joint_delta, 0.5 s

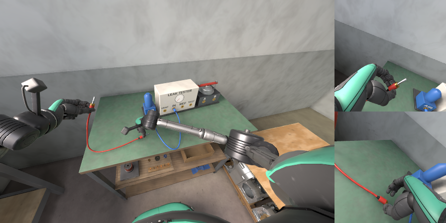R joints 45 25 -65 98 23 -67 50, 495 10 866, -1 6 -100, 96 28 1, 27, tips 15 26 124, 24 68 126, 6 68 125, -10 41 66, -22 40 59. L joints 13 52 -13 134 26 -64 102, 501 184 1084, 48 -63 -61, -79 -61 0, 10, tips 15 -34 124, 24 -59 125, 7 -60 124, -10 -43 56, -22 -42 51. Torso joints 323. Base. Camera 104 -22 1384, 70 -20 -69, -26 -96 1

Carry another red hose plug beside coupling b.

R478479487462463529518501t500499500i500500500m500500500l500500500 L500500501500501500500490t502486495i499508498m499507498r500500500l500500500 B500500500
